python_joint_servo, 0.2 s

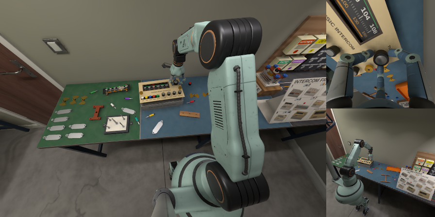R joints -6 41 81 0 53 59, 580 67 133, -1 0 -100, 61 -79 -1, 40, tips 0 -27 146, 25 14 147, -26 14 146. Torso joints 318. Base. Head -5 60. Camera 35 204 713, 50 -4 -87, -9 -100 0
arm.servo_j([-0.113, 0.720, 1.420, -0.005, 0.933, 1.034])
arm.gripper.move(0.040)
arm.move_thumb(0.000, -0.027, 0.146)
arm.move_index(0.025, 0.014, 0.147)
arm.move_middle(-0.026, 0.014, 0.146)
torso.move(0.318)
base.move(0.000, 0.000, 0.000)
head.move(-0.087, 1.049)

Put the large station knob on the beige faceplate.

arm.gripper.move(0.047)
arm.move_thumb(0.000, -0.032, 0.146)
arm.move_index(0.028, 0.016, 0.146)
arm.move_middle(-0.028, 0.016, 0.146)
head.move(-0.090, 1.046)
